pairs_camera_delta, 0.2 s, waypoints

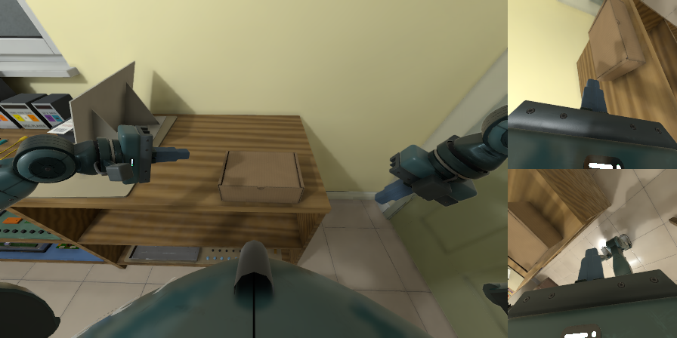R 291 64 382, -27 56 79, 82 56 -12, 0. L -171 -36 410, 71 -10 70, -33 83 45, 0. Base. Head 0 45. Camera 1260, 0 -71 -71

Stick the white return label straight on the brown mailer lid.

R: position x=-1 y=-1 z=+0 rotation rx=+0.0 ry=+0.0 rz=+0.0 grip=+1 | L: position x=+0 y=+0 z=+1 rotation rx=+0.0 ry=+0.1 rz=+0.0 grip=+1 | base forward=+10 left=+32 turn_left=-0.2
